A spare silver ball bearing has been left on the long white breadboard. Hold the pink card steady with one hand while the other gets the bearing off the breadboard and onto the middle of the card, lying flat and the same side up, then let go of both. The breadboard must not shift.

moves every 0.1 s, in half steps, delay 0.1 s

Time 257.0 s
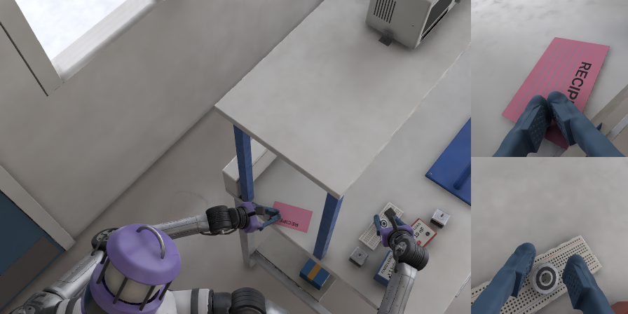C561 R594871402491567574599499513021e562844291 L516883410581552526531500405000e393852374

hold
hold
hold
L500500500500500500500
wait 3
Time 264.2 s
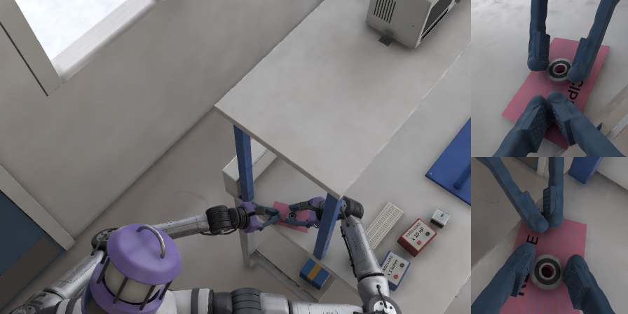C561 R524882410429567522529500596030e572831319 L515882410581552526531500405000e393852374

hold
hold
hold
R500490500 L496492499
R501474499501498501500 L489474497
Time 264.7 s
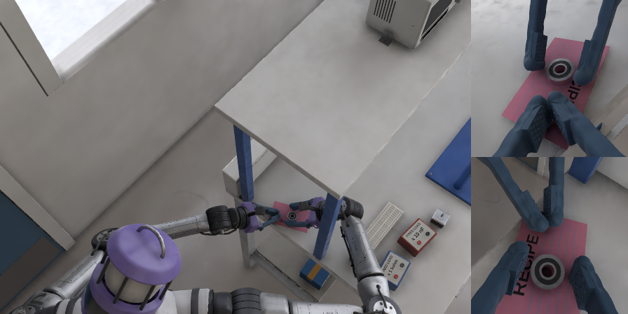C561 R524882410429567522529500596042e572831319 L515882410581552526531500405000e393852374

R513464493503496506492 L470456491500500500525
R532460484503494511500 L443450481
R541468478503492514474 L423454476500500500540
R539480480503490514500 L415462473500500500533
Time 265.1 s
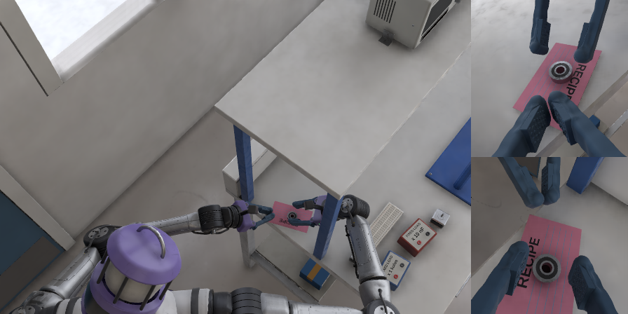C561 R528875408426564521527500596035e572833316 L508874408581552526531500405010e385852377

R528492485502492510500 L412468470500500500526
R513498493 L412470470
L422474474
R500500500500500500500 L439478480e441494504
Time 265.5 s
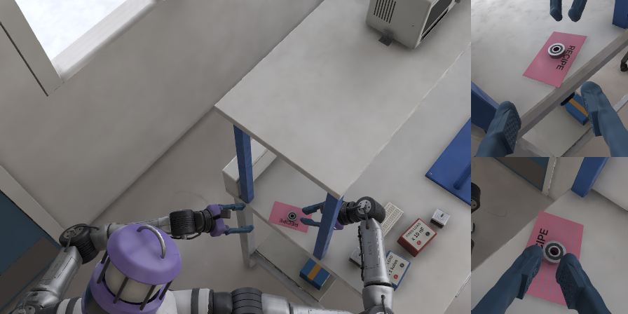C561 R534872404421558518522500597016e571835315 L489866402581552527531501405061e366855379

L463484486
L484492493
hold
hold
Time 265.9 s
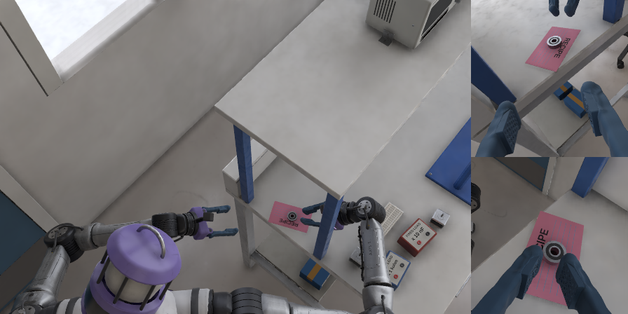C561 R534872404420558518522500597016e571836315 L480863399581552527531501405061e357854380

R496526501500502500484
R493550504
R494552503500502500500
R496544501500504500500
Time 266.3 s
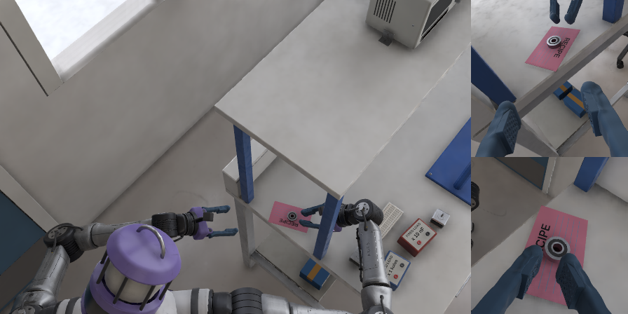C561 R533878405421558519523500597014e570837315 L480863399581552527531500405061e358854380

R497534500
R500524503
R509524511499506499500
R520524522497510497500
